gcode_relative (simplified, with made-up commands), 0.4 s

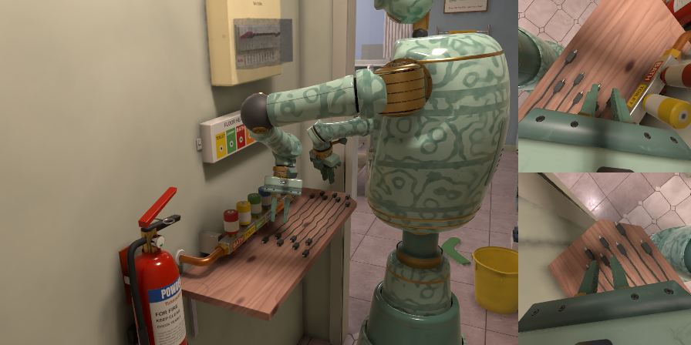R 365 -270 89, -1 -40 -92, -90 40 -16, 23. L 381 133 91, -3 40 -92, 90 40 15, 24. Base. Camera -127 1197 615, 45 -84 -31, -89 -46 -4

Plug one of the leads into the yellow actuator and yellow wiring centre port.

T1 G91 G1 X8.0 Y8.0 Z-23.1 A-7.3 B9.8 C15.4 S22.6
T2 G91 G1 X-6.0 Y-24.2 Z-26.9 A7.1 B9.3 C-15.6 S23.8
